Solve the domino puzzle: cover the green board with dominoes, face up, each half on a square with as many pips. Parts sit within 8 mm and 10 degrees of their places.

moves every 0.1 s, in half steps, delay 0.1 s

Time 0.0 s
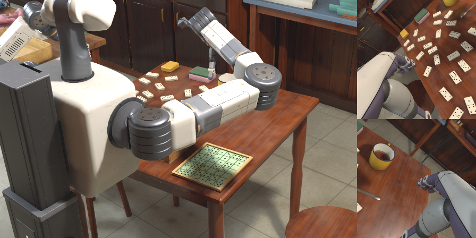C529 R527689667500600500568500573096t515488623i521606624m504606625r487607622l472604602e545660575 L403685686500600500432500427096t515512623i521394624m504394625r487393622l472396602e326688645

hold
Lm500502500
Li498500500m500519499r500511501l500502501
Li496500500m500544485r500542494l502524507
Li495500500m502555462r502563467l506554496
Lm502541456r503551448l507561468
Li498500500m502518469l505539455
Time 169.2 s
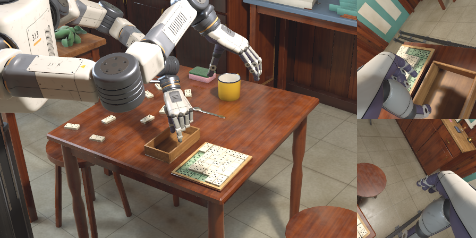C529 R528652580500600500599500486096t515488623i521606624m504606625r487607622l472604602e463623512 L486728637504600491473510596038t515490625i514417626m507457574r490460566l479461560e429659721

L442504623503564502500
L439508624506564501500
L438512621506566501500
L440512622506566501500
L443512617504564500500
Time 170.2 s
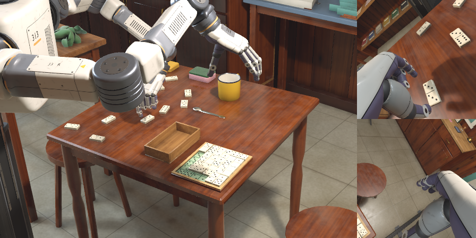C529 R528652580500600500599500486096t515488623i521606624m504606625r487607622l472604602e463623512 L461734687499600498562502578038t515490625i514417626m507457574r490460566l479461560e418642731

L498504503502504501500
hold
hold
L501518498
L501534498
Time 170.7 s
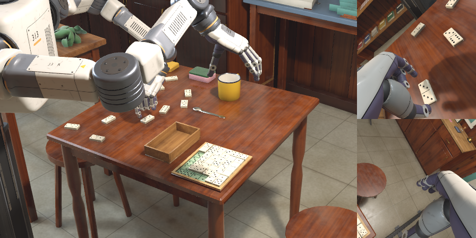C529 R528652580500600500599500486096t515488623i521606624m504606625r487607622l472604602e463623512 L460735688499600499565502576038t515490625i514417626m507457574r490460566l479461560e418643731

L500536500
L500524500t500496500i501505500
L500512500
L500506500t500496500i500505500
Lt500496500i500505500
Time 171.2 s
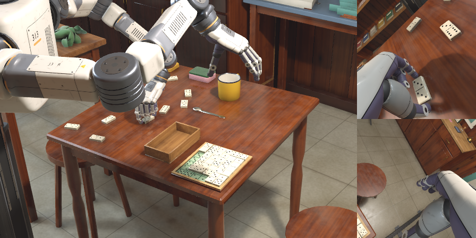C529 R528652580500600500599500486096t515488623i521606624m504606625r487607622l472604602e463623512 L460742687499600499565502576034t515488625i515421626m507457574r490460566l479461560e419647729

Lt500496500
Lt500496500i500502500
Lt500499500i500502500
Lt500494499i500507499m500500499r500500499l500500499
L498494499t500490499i501511498m500500497r500500497l500500497
L498480499t501488499i502511498l501500497
L506462490500498500500t501486499i502512498m500500497r500500497
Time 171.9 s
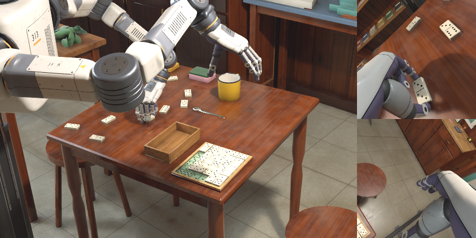C529 R528652580500600500599500486096t515488623i521606624m504606625r487607622l472604602e463623512 L460741687499600499565501576030t515487624i515426625m507457573r491460565l479461559e419647729

L518450473502496497500m500500497r500500497l501499498
L533452445505496496500m500500497l500500498
L552462417505496496500m500500497r500500497l500500498
L565472394504496498500t501488498m500500497r500500497l500500498
L573476383504496498500
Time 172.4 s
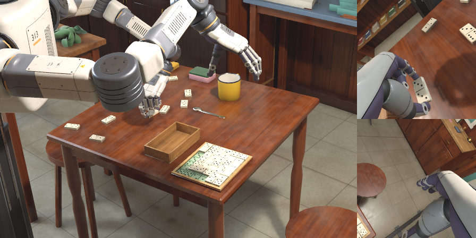C529 R528652580500600500599500486096t515488623i521606624m504606625r487607622l472604602e463623512 L466731678501600501563498578030t515486625i516426625m507457568r491460561l479460555e422647729

L575482379505496496500m500500497r499499497l500499498e575564441
L574490378505496496500e581558431
L574496378505496496500
L575500377505494496500m500499499r500499499l500499498
L573504383505494496500
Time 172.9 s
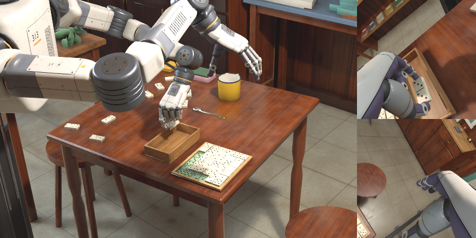C529 R528652580500600500599500486096t515488623i521606624m504606625r487607622l472604602e463623512 L487728645504600506560493580030t515486624i516426625m507457564r490459557l478459552e444665708

L567512391505496496500
L558520406505496496500m500499499r500498499
L543526428506496494500
L527526456
L511526481
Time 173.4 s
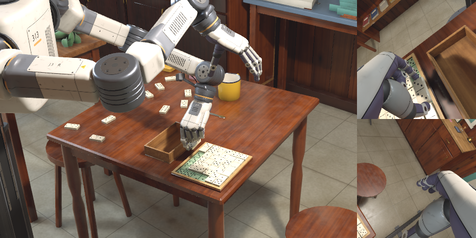C529 R528652580500600500599500486096t515488623i521606624m504606625r487607622l472604602e463623512 L501731623506599510556488582030t515486624i516426625m507455563r490457556l478458551e456671690

L502518497
hold
L500502500
hold
hold
L498510499502498501500
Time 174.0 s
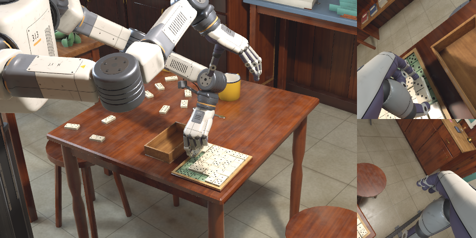C529 R528652580500600500599500486096t515488623i521606624m504606625r487607622l472604602e463623512 L503735620508599511556487582030t515486624i516426625m507455563r490457556l478458551e457673687

L498518499
L498518499502498501500
L500512500t501491499i500509498
L500508500t500497500i500503500
Lt500501500i500499500
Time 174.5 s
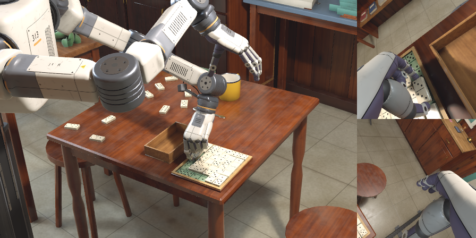C529 R528652580500600500599500486096t515488623i521606624m504606625r487607622l472604602e463623512 L502738620507599512555486583031t515486624i515426625m507455563r490457556l478458551e457674686

Lt500503500i501497500
Lt500504500i501496500
hold
Lt500501500i500496500m500501503r500501502l500501502
Lt500499500i499497500m500501506r500501504l500501503
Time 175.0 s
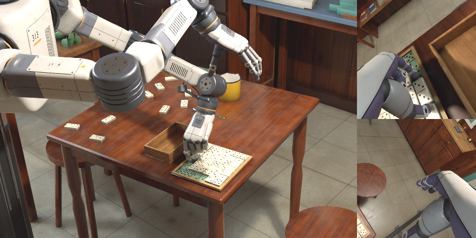C529 R528652580500600500599500486096t515488623i521606624m504606625r487607622l472604602e463623512 L502738620507599512555486583037t515490624i516421626m507455563r490457556l478458551e457674686

L502500501t500498500r500503505l501502506
L504498505m500500506r500501506l500500504
L507498508m500500506l500500502
L507498511r500499503l500500502
L506500510r500500502
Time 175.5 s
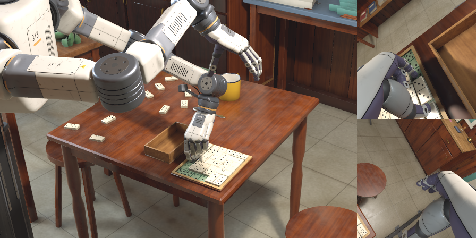C529 R528652580500600500599500486096t515488623i521606624m504606625r487607622l472604602e463623512 L503738621507599512555486582036t515489624i515419626m507456572r490459563l478460556e457673686

hold
L500500500t500501500i500498500r500501501l500500502
L498498496r500500501
L497490494r500500501
L498480496l501501501
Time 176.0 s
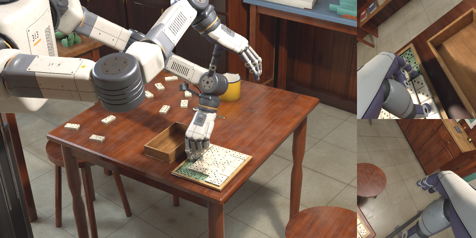C529 R528652580500600500599500486096t515488623i521606624m504606625r487607622l472604602e463623512 L504738622507599512555486583037t515489624i515417626m507456574r490460565l478460559e457673686

L492470502500508500500
L478468510499520502500
L454468520496534502500
L428468533496544502500e483482546
L405476542497548505500e472480558
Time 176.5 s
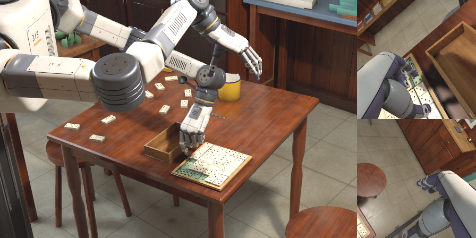C529 R528652580500600500599500486096t515488623i521606624m504606625r487607622l472604602e463623512 L499731623508599510565487575038t515489624i515417626m507456574r490460566l479461560e456671690

L389488550497550505500
L380498554496550507500
L376502556496552507500
L376506556499552506500
L374512555499552506500
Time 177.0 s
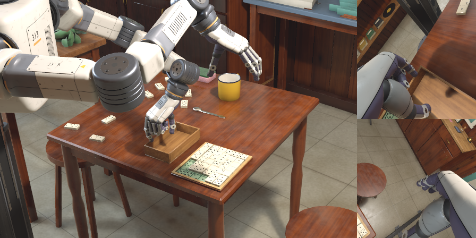C529 R528652580500600500599500486096t515488623i521606624m504606625r487607622l472604602e463623512 L472728635507600503591492542038t515489624i515417626m507456574r490460566l479461560e447667705

L375512553499550506500
L377508554500550509500
L377506554501552507500
L378506553501552507500
L387508549501550507500
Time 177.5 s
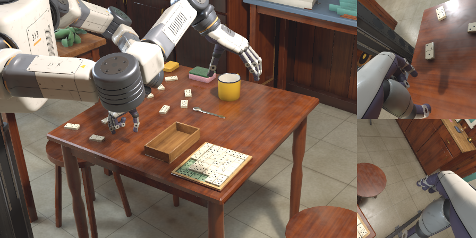C529 R528652580500600500599500486096t515488623i521606624m504606625r487607622l472604602e463623512 L441730649503600500600497498038t515489624i515417626m507456574r490460566l479461560e435663716

L406514541501546507500
L432520530502538505500
L457524519502528504500
L479520509502518504500
L492510502
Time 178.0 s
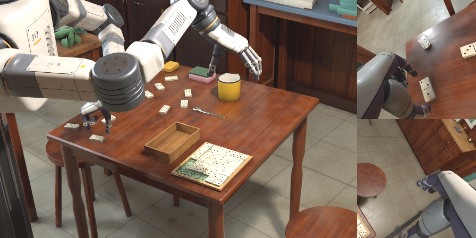C529 R528652580500600500599500486096t515488623i521606624m504606625r487607622l472604602e463623512 L419735658499600500592501461038t515489624i515417626m507456574r490460566l479461560e428663719

hold
hold
L499518502
L499532502
L499534502
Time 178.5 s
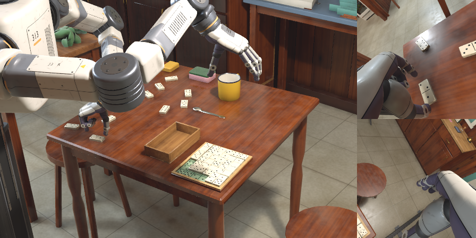C529 R528652580500600500599500486096t515488623i521606624m504606625r487607622l472604602e463623512 L418736658498600501591502460038t515489624i515417626m507456574r490460566l479461560e428664719

L502524501t500495500i500505500
L500514500498500499500
Lt500495500i500505500
Lt500496500i500505500
hold
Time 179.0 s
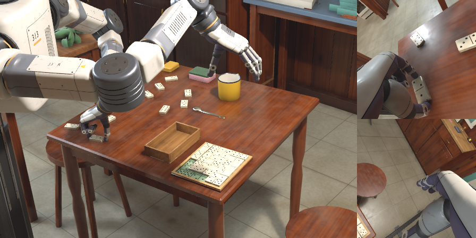C529 R528652580500600500599500486096t515488623i521606624m504606625r487607622l472604602e463623512 L418742658499600500591501460033t516487624i515422626m507456574r490460566l479461560e428666718

Lt499496500
Li500503500
Lt500492499i501507499m500500498r500500498l500499498
L500494500t500487499i501511498m500500497r500500497l501500497
L500480500m500500497
L508464493500502500500t501487498i501512498m500500497r500500497l501500497
L524452482499504497500m500500497r500500497
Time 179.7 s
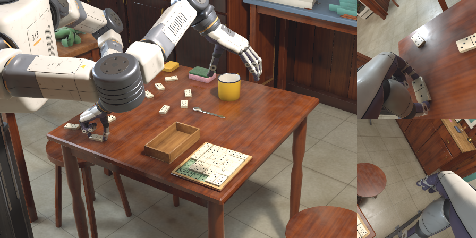C529 R528652580500600500599500486096t515488623i521606624m504606625r487607622l472604602e463623512 L418740658498600500591501460030t515485624i515425625m507456571r490460563l479461557e428665718

L549452461499504497500m500500497l500500498
L577464440498504495500m500500497r499500497l500500498
L598478425498506495500e577528433
L606488418498506496500m500500497r500499497l500499498e600508421
L610490415498506496500e609486417
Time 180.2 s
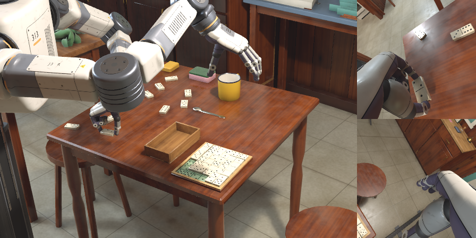C529 R528652580500600500599500486096t515488623i521606624m504606625r487607622l472604602e463623512 L435730645502600499590498456029t515485624i515425625m507456566r490460559l479461554e444668707

L609488417498506496500e601474415
L606488418498506496500m500499498r499499498l500499498e591468413
L606490418498506495500e578470411
L606494418497506494500e563480409
L606496418496506495500r500498499l500499499e555480407
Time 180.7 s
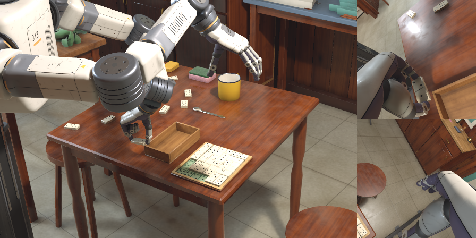C529 R528652580500600500599500486096t515488623i521606624m504606625r487607622l472604602e463623512 L460728627505600497587495452030t515485624i515425625m507455563r490459557l478459551e463663689

L609502417496506495500e552474401
L608506419497506494500e543478396
L603512420498506495500e530488395
L595516425498504496500e519496394
L585520435496506495500e510498402
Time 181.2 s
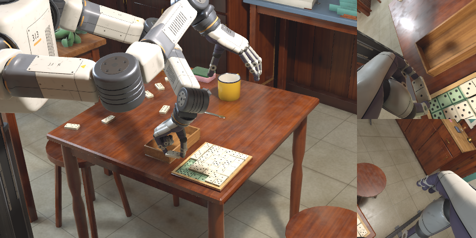C529 R528652580500600500599500486096t515488623i521606624m504606625r487607622l472604602e463623512 L490729604508600495584490447030t515485624i515425625m507455563r490457556l478458550e475658658

L569520447497506494500e503496417
L545520466497504494500
L520522486
L505518498
L499510502
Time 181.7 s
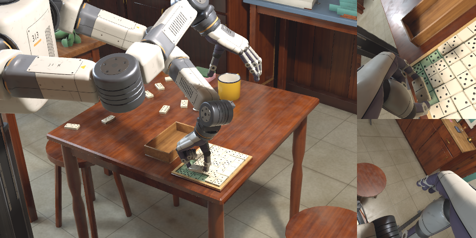C529 R528652580500600500599500486096t515488623i521606624m504606625r487607622l472604602e463623512 L502733595511599492582487445030t515485624i515425625m507455563r490457556l478458550e476658646

hold
hold
hold
L502512501500502500500
L502520501
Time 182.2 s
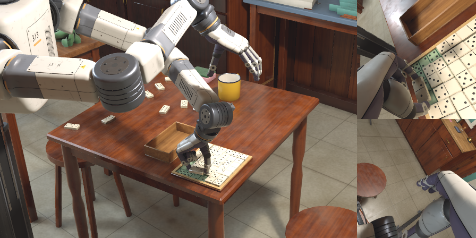C529 R528652580500600500599500486096t515488623i521606624m504606625r487607622l472604602e463623512 L502735595511599492582486445030t515485624i515425625m507455563r490457556l478458550e475659645

L500520500
L500512500t501491499i501509498
L500508500t500497500i500503500
Lt500501500i500499500
L500502500t500503500i500497500
